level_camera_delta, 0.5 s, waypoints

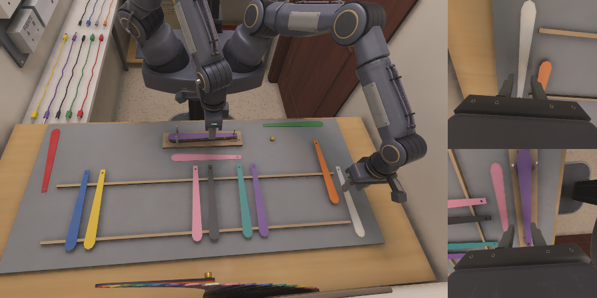R 7 641 462, 0 100 0, -9 0 100, 34. L 444 679 296, 0 100 0, -100 0 -8, 35. Base. Camera 1552, 6 85 52, 100 -7 0

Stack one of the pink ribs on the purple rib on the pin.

R510531446500504500500 L500500500 B500500500
